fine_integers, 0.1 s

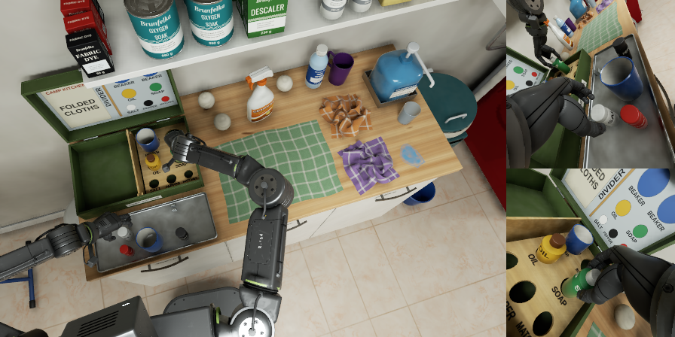R 642 -51 1006, 4 0 -100, 89 45 4, 33, tips 12 14 105, 19 60 106, 5 59 105, -9 36 47, -18 35 43. L 401 149 991, 0 0 -100, -60 80 0, 47, tips 13 -10 104, 20 -70 105, 5 -71 105, -8 -34 56, -18 -33 50. Base. Camera 117 -214 2077, 36 -7 -93, -17 -98 1
64151,-5150,100624,16233,26496,354,3311,1214,1392,10460,1910,5997,10553,493,5930,10500,-881,3561,4723,-1818,3478,4308,40084,14877,99130,10017,-29760,3,4726,1309,-1043,10439,1970,-6983,10528,512,-7075,10534,-847,-3391,5554,-1805,-3293,5007,0,0,0

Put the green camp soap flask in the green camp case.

64164,-5117,99945,16239,26494,356,1821,1350,3901,9863,1748,4657,10218,483,4810,10095,-898,3581,4693,-1762,3398,4371,40066,14905,98467,10019,-29758,2,4514,1311,-1049,10439,1971,-6825,10531,557,-6905,10535,-847,-3291,5547,-1784,-3295,5014,4,-16,-1
